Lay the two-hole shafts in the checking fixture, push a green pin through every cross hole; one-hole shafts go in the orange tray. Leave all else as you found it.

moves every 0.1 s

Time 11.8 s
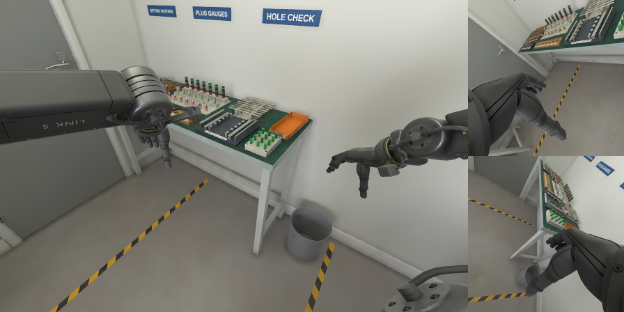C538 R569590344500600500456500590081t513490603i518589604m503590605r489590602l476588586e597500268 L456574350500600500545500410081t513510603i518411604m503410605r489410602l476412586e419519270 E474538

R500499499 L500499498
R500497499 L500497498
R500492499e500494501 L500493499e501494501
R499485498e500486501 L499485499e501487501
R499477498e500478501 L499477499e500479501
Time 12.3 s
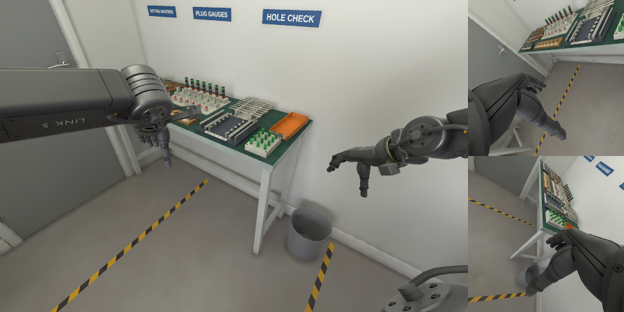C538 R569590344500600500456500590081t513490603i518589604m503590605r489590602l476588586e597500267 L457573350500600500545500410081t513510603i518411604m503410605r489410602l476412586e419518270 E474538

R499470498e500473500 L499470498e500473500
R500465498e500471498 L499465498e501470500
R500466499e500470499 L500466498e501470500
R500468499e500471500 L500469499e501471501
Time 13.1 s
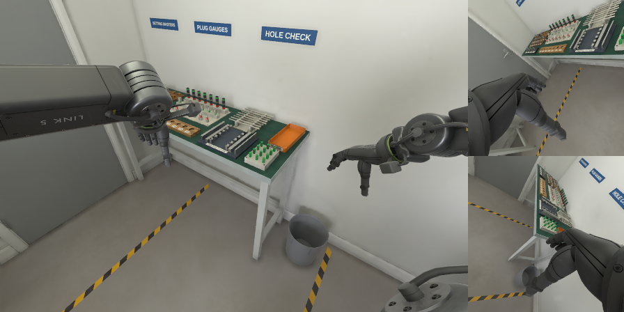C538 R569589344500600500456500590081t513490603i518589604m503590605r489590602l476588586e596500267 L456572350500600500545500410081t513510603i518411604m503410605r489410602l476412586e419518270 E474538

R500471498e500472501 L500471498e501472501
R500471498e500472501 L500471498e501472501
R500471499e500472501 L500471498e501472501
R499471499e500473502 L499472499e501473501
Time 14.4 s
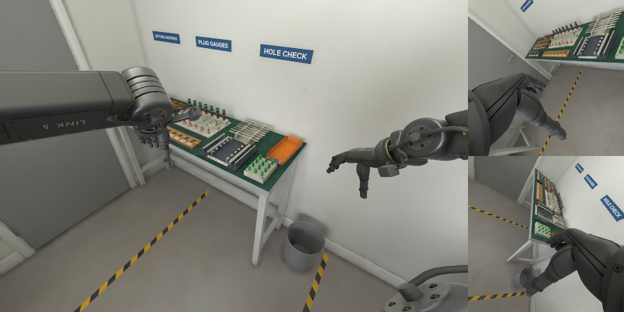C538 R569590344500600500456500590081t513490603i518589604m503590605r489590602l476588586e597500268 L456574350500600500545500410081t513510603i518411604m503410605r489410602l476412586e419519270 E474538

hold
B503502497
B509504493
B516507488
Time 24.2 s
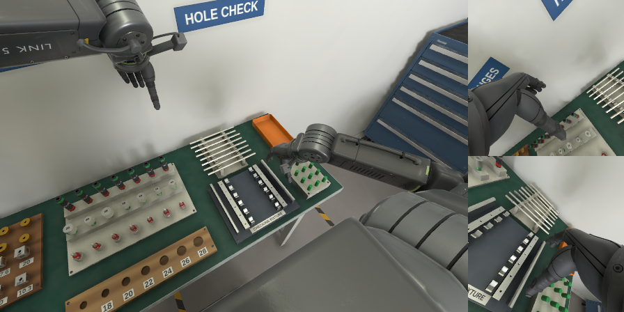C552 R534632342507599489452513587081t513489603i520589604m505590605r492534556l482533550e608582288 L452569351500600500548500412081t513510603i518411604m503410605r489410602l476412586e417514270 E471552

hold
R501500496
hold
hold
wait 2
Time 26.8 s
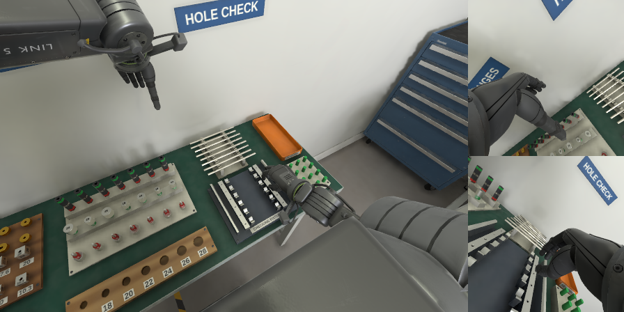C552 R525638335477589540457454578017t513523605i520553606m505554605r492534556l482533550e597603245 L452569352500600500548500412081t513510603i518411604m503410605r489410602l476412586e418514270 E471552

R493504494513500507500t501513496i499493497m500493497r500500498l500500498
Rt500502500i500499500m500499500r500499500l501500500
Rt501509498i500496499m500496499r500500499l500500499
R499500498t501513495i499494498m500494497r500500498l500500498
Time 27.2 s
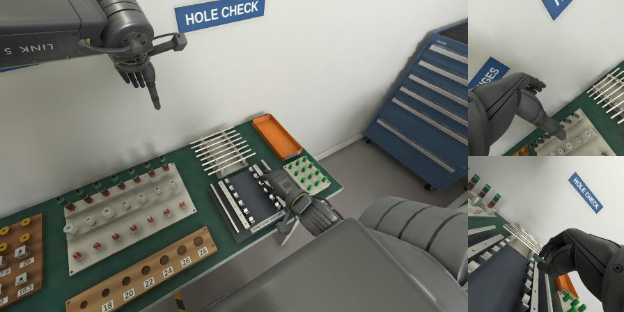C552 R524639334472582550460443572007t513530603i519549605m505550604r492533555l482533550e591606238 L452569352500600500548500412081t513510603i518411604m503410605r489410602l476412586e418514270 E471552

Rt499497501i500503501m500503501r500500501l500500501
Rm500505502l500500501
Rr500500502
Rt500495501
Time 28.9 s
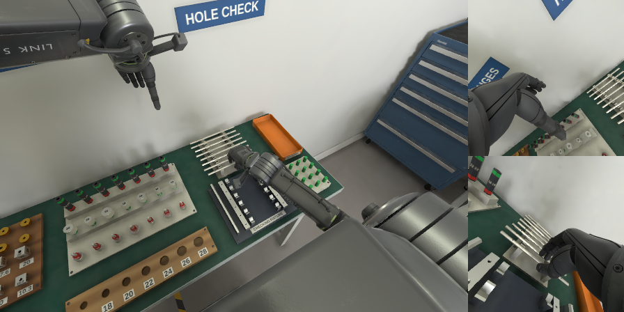C552 R499647360485595526452470583013t512527604i519552606m505552605r492534556l482533550e574619280 L452569351500600500548500412081t513510603i518411604m503410605r489410602l476412586e418514270 E471552

hold
hold
hold
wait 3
R500501500
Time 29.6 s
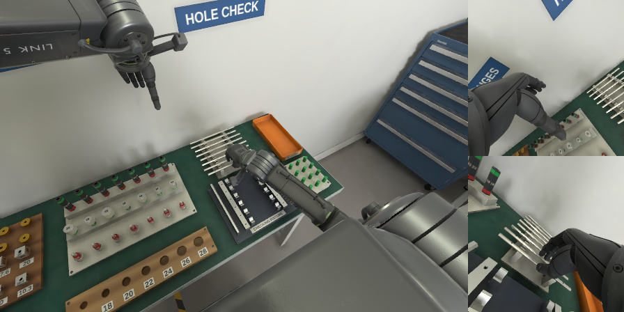C552 R497647361485595526452470583013t512527604i519552606m505552605r492534556l482533550e572619281 L452569351500600500548500412081t513510603i518411604m503410605r489410602l476412586e418514270 E471552

R501503501
R502507503500501500500
R502510504
R502511504
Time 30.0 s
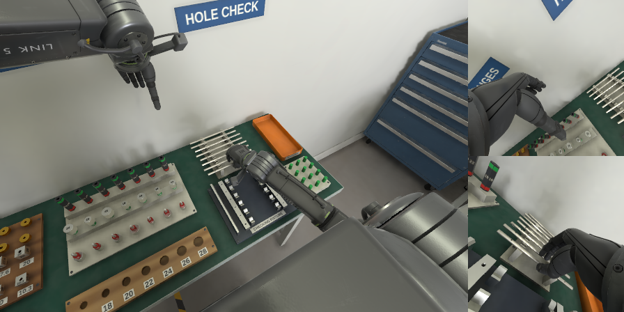C552 R498649362485595526453470583013t512527604i519552606m505552605r492534556l482533550e572619281 L452569351500600500548500412081t513510603i518411604m503410605r489410602l476412586e418514270 E471552

R501510503
R501508502
R500506501
hold
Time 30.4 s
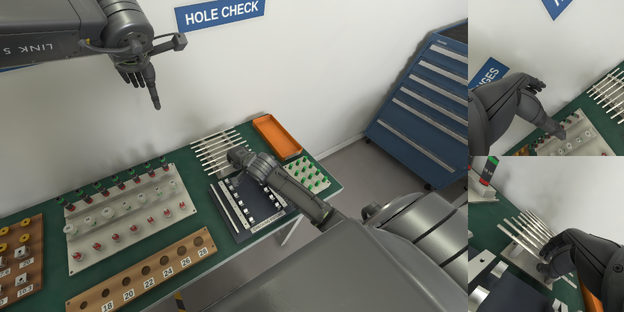C552 R498652363485595526453470583013t512527604i519552606m505552605r492534556l482533550e571619281 L452569351500600500548500412081t513510603i518411604m503410605r489410602l476412586e418514270 E471552

hold
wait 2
Rt500504500i500494500m500495500
hold
Ri500493500m500495500
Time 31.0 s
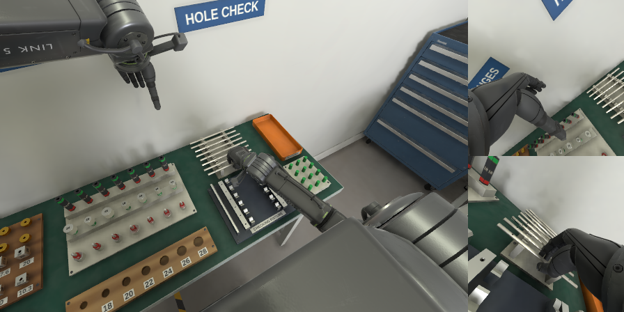C552 R498653363485595526453470583007t513529604i520549606m505549606r492534556l482533550e571619281 L452569351500600500548500412081t513510603i518411604m503410605r489410602l476412586e418514270 E471552

Rt500504500i500498499m500500499
R500499499m500500499
Rt500501500i500498499m500499499
Rt500501499i499494499m500497499r500500499
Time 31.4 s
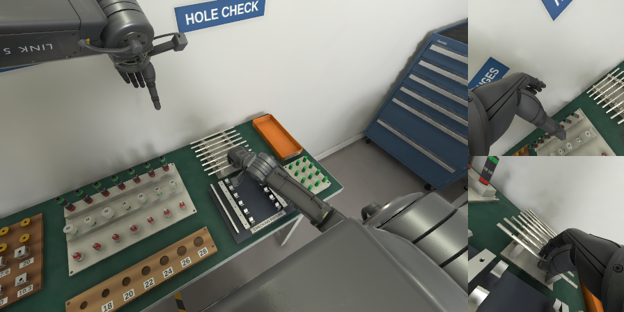C552 R498653363485595526453470583005t513531605i520548606m505549605r492534556l482533550e571619281 L452569351500600500548500412081t513510603i518411604m503410605r489410602l476412586e418514270 E471552

Rr500500498l501500498
Ri499495499
Rt500502499m500498500r500500498
Rm500499500r500501498l500500499
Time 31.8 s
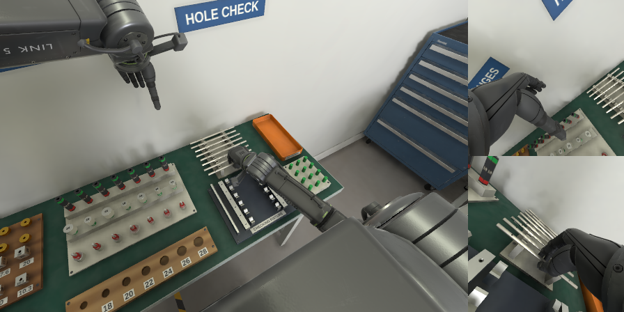C552 R498653363485595526453470583004t513530604i520546606m505547605r492534554l482533548e571619281 L452569351500600500548500412081t513510603i518411604m503410605r489410602l476412586e418514270 E471552

hold
R500498498
R500496498
R500492497499500499500
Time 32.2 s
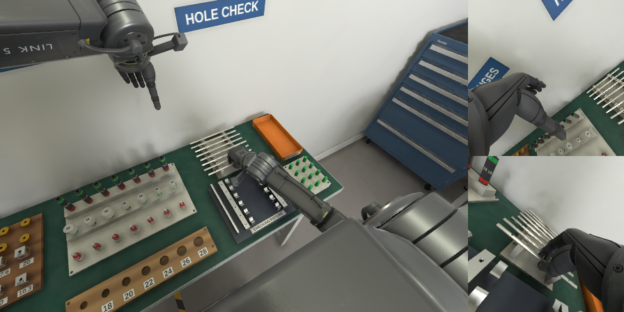C552 R498652363485595526453470583004t512530604i520546606m506548605r492534552l482533548e571619281 L452569351500600500548500412081t513510603i518411604m503410605r489410602l476412586e418514270 E471552

R502487495496500498500
R504485491492500496500
R507485485487500493500e509490517
R509490478485500491500
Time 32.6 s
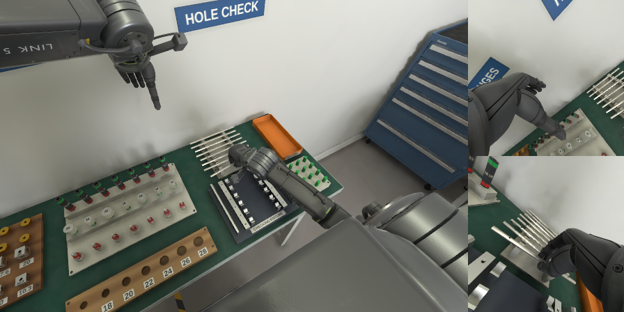C552 R499649361489597519452478585004t512529604i520545606m506548605r492534552l482533548e573618284 L452569351500600500548500412081t513510603i518411604m503410605r489410602l476412586e418514270 E471552

R511498474486499492500
R511504475489499494500
R509508479
R506507486497500498500
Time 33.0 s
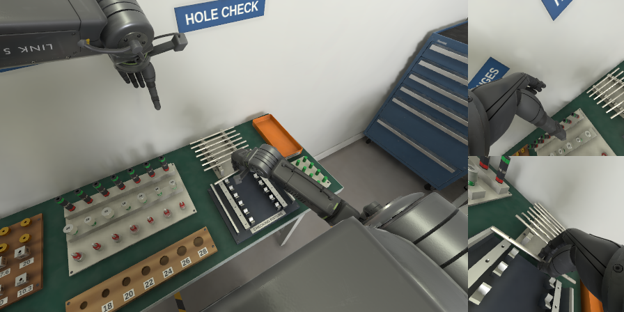C552 R503649353496600506451493587004t512529604i520545606m506548605r492534552l482533548e576616285 L452569351500600500548500412081t513510603i518411604m503410605r489410602l476412586e418514270 E471552

Rt502503499i500499499
hold
hold
R500499499
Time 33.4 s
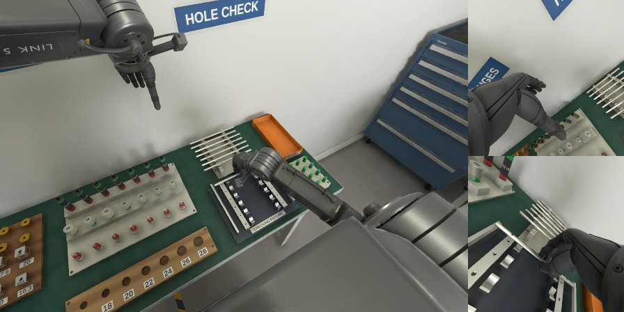C552 R504650352497600505451494587004t513530604i520546606m506548605r492534552l482533548e577616284 L452569351500600500548500412081t513510603i518411604m503410605r489410602l476412586e418514270 E471552

hold
hold
R500500499500501500500
R499502499
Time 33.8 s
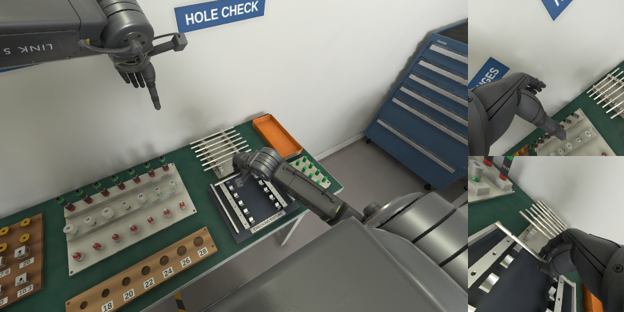C552 R504650352497600505451494587004t513530604i520546605m506548605r492534552l482533548e577616284 L452569351500600500548500412081t513510603i518411604m503410605r489410602l476412586e418514270 E471552

R499505499500502500500
R499507500500502499500
R500507500501502499500
R500506499
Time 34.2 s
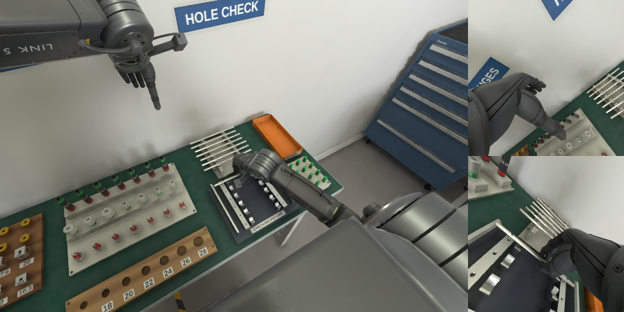C552 R504653352497600505453494588004t513530604i520546605m506548605r492534552l482533548e576617283 L452569351500600500548500412081t513510603i518411604m503410605r489410602l476412586e418514270 E471552

R499505499
hold
hold
R500500499
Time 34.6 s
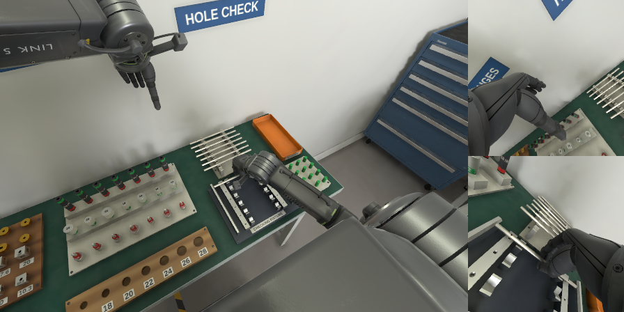C552 R504654352498600506453494588004t513530604i520546606m506547605r492534552l482533548e575617283 L452569351500600500548500412081t513510603i518411604m503410605r489410602l476412586e418514270 E471552

hold
hold
hold
Rt500503500i500498500
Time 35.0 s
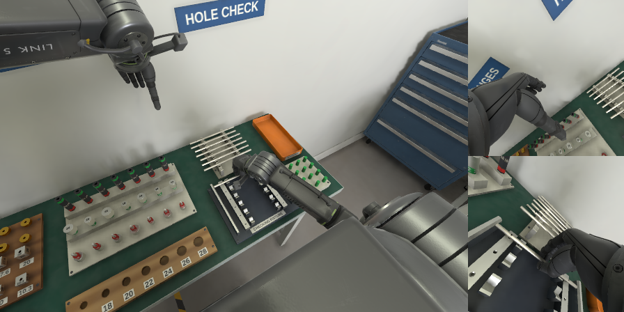C552 R504654352498600506453494588004t513530604i520546606m506547605r492534552l482533548e575617283 L452569351500600500548500412081t513510603i518411604m503410605r489410602l476412586e418514270 E471552

Rt500501500i500499500
Rt500499500i500501500m500501500
Rt500499500m500502500
Rt500498500i500502500m500503500
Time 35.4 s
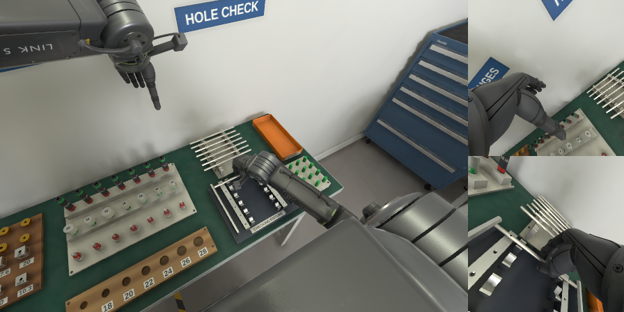C552 R504654352498600506453494588006t513529604i520547606m506548605r492534552l482533548e575617283 L452569351500600500548500412081t513510603i518411604m503410605r489410602l476412586e418514270 E471552

Rt500498500i500502500
Ri500502500
Ri500505500m500502500r500500501l500500501
Rr500500502
